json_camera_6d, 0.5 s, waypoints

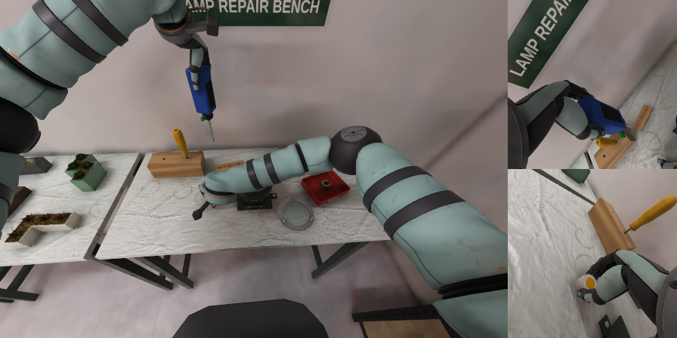R -147 109 591, -1 67 74, -61 -59 53, 26, tips 13 19 104, 17 57 105, 4 58 105. L -122 -208 420, -3 68 73, -6 73 -68, 36, tips 5 -12 104, 18 -59 105, 4 -63 105. Base. Head -4 40. Camera 535, 1 -67 -74
{"right": {"position": [-0.147, 0.109, 0.591], "rotation": [-0.794, 0.446, -0.413, -0.608, -0.593, 0.528], "gripper": 0.026, "thumb": [0.013, 0.019, 0.104], "index": [0.017, 0.057, 0.105], "middle": [0.004, 0.058, 0.105]}, "left": {"position": [-0.122, -0.208, 0.420], "rotation": [0.997, 0.069, -0.021, -0.064, 0.728, -0.683], "gripper": 0.036, "thumb": [0.005, -0.012, 0.104], "index": [0.018, -0.059, 0.105], "middle": [0.004, -0.063, 0.105]}, "base": [0.000, 0.000, 0.000], "head": [-0.077, 0.700]}

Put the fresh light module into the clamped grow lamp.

{"right": {"position": [-0.147, 0.102, 0.584], "rotation": [-0.794, 0.447, -0.413, -0.608, -0.593, 0.528], "gripper": 0.010, "thumb": [0.013, 0.029, 0.102], "index": [0.017, 0.051, 0.104], "middle": [0.004, 0.054, 0.104]}, "left": {"position": [-0.122, -0.208, 0.419], "rotation": [0.997, 0.069, -0.020, -0.064, 0.728, -0.683], "gripper": 0.021, "thumb": [0.011, -0.045, 0.095], "index": [0.017, -0.039, 0.098], "middle": [0.004, -0.051, 0.100]}, "base": [0.000, 0.000, 0.000], "head": [-0.075, 0.699]}
